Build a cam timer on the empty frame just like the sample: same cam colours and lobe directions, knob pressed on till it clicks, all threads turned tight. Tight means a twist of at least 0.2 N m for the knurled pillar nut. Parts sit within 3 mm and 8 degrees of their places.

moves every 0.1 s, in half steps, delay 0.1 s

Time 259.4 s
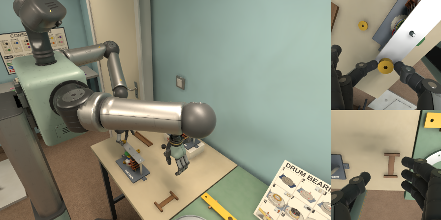C532 R510687426500600500571500430051t500465645i523534647m500534647r477534647e517577363 L437699484500600504488504401027t500524645i523420644m500478647r477415642e420582538

L494498500499386499500t500501500i500492495m500498500r500493496
L494498500500384500500i500489493r500489492
L496500501500386500500t500501500i500488492r500489492e490520507
Re501506501 L497500500500386500500i500487491r500491493
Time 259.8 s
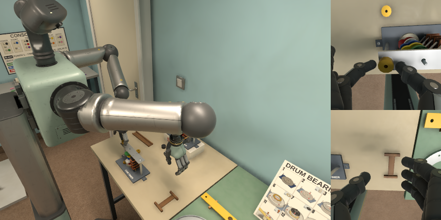C532 R510687426500600500571500430051t500465645i523534647m500534647r477534647e517577363 L436698484497600503568504427031t500525645i523410639m500476647r477407637e418587541

L497498500499386499500i500490492r500493494
L497498500499386499500i500493494
L496500501500386500500r500497497
L496500501500386500500i500496496
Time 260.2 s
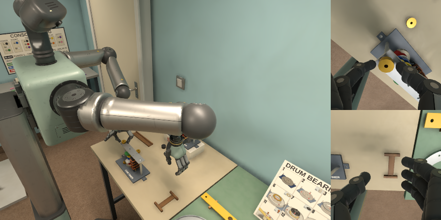C532 R510688426500600500571500430051t500465645i523534647m500534647r477534647e517578362 L436698484496600500600504494032t500526645i523401632m500476647r477399631e414591543

L497500500500384500500i500496496e481518515
L497498500499384499500
L499498501500384500500
L497498500500386500500
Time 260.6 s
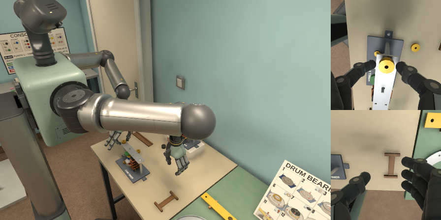C532 R510687426500600500571500430051t500465645i523534647m500534647r477534647e517578362 L436698484498600497560504580032t500526645i523402633m500476647r477398629e409597547

L497500500500386500500i500496496e487518504
L497500500499386499500e497492503
L497498500499384499500
L497498500500386500500e494508503
